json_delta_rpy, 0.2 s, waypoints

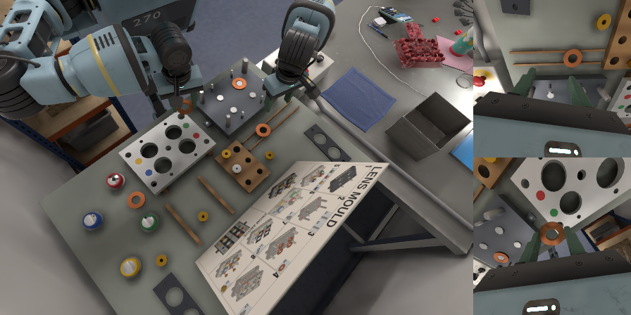R 431 -107 112, 0 0 -100, -27 -96 0, 47. L 566 134 101, 0 0 -100, -9 -100 0, 63. Base. Camera 836 -252 712, -29 27 -92, 57 82 6

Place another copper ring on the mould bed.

{"right": {"position": {"x": -7.0, "y": 63.4, "z": 7.5}, "rotation": {"roll": 0.4, "pitch": -0.4, "yaw": -2.0}, "grip": 0.35}, "left": {"position": {"x": -0.5, "y": 0.2, "z": 0.0}, "rotation": {"roll": 0.0, "pitch": -0.1, "yaw": 0.0}}, "base": {"forward": 0.1, "left": -0.1, "turn_left": 0.0}}
